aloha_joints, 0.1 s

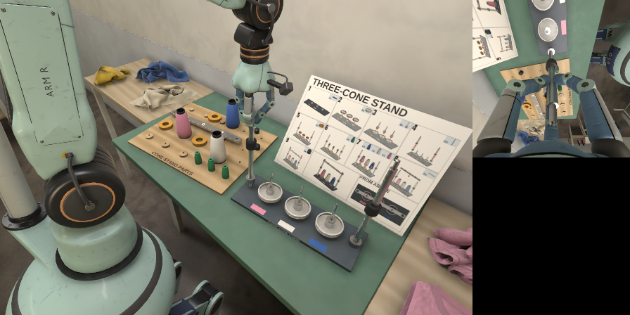R joints 25 -6 116 5 61 -163, 319 -139 1038, 1 1 -100, -72 69 0, 7, tips 0 -10 146, 11 6 146, -10 6 146. Torso joints 210. Base. Camera -157 -409 1397, 62 42 -66, 55 -84 -1
[0.430, -0.100, 2.017, 0.094, 1.062, -2.850, 0.05, 0.000, -0.010, 0.146, 0.011, 0.006, 0.146, -0.010, 0.006, 0.146, 0.210, 0.000, 0.000, 0.000]

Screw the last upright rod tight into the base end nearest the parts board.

[0.434, -0.101, 2.024, 0.096, 1.056, -2.863, 0.09, 0.000, 0.009, 0.134, -0.015, -0.007, 0.127, 0.015, -0.008, 0.127, 0.210, 0.000, 0.000, 0.000]
